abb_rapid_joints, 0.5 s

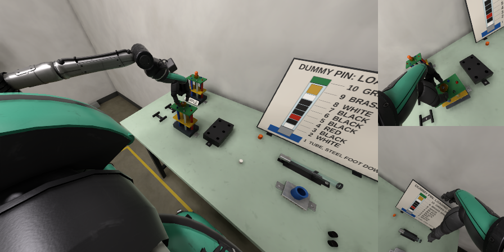R joints 123 25 -78 72 -100 96 -134, 564 -88 1314, 0 0 -100, 100 0 0, 96, tips 15 -12 123, 21 106 124, 4 106 125, -13 107 122, -28 104 102. L joints 71 102 -67 124 89 -52 25, 417 358 1021, -5 -17 -98, -100 6 4, 18, tips 15 -24 124, 15 -70 125, 7 -43 73, -10 -40 66, -22 -39 59. Torso joints 283. Base. Head 39 43. Camera 101 52 1337, 51 45 -73, 62 -78 -5
T_ROB_R: MoveAbsJ [122.8,24.7,-77.7,71.9,-100.4,95.6,-134.2], vmax, fine, tool0;
T_ROB_R: g_MoveTo 96.0;
T_ROB_R: Set_thumb [14.9,-12.0,123.1];
T_ROB_R: Set_index [21.1,105.6,124.2];
T_ROB_R: Set_middle [3.9,106.3,125.3];
T_ROB_R: Set_ring [-12.5,106.7,121.6];
T_ROB_R: Set_little [-28.2,104.4,102.2];
T_ROB_L: MoveAbsJ [71.5,101.7,-67.0,123.8,89.3,-51.5,24.9], vmax, fine, tool0;
T_ROB_L: g_MoveTo 18.0;
T_ROB_L: Set_thumb [14.9,-23.8,124.2];
T_ROB_L: Set_index [14.9,-70.1,125.0];
T_ROB_L: Set_middle [6.7,-43.5,73.5];
T_ROB_L: Set_ring [-9.7,-40.0,65.9];
T_ROB_L: Set_little [-21.7,-39.5,59.5];
Set_torso [283.1];
Set_base [0.0,0.0,0.0];
Set_head [38.7,43.3];

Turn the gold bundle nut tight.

T_ROB_L: MoveAbsJ [70.5,101.5,-66.2,127.8,79.1,-52.8,30.6], vmax, fine, tool0;
T_ROB_L: g_MoveTo 17.9;
T_ROB_L: Set_thumb [14.7,-23.6,124.2];
T_ROB_L: Set_index [14.9,-70.3,125.0];
T_ROB_L: Set_middle [6.6,-43.6,73.7];
T_ROB_L: Set_ring [-9.7,-40.0,66.0];
T_ROB_L: Set_little [-21.6,-39.5,59.5];
Set_base [0.2,0.0,0.0];
